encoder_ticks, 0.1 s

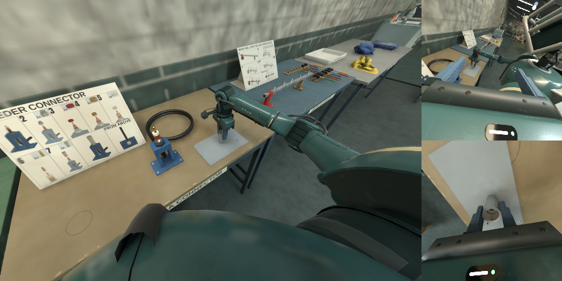R joints 57 34 -55 73 -120 95 -68, 548 -254 57, 0 0 -100, 99 13 0, 35. L joints 22 51 72 140 -37 87 19, 168 252 498, 45 -89 -7, -89 -45 9, 110. Torso joints 428. Base. Head -21 47. Camera 104 -28 536, 64 -24 -73, -35 -94 0
2696,2431,1422,2883,679,3134,1277,35,2294,2631,2867,3640,1629,3040,2268,110,428,0,0,2048,1814,2577

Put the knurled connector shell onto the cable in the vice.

2704,2434,1424,2892,684,3147,1281,0,2294,2631,2868,3640,1630,3041,2269,110,428,0,0,2048,1815,2577
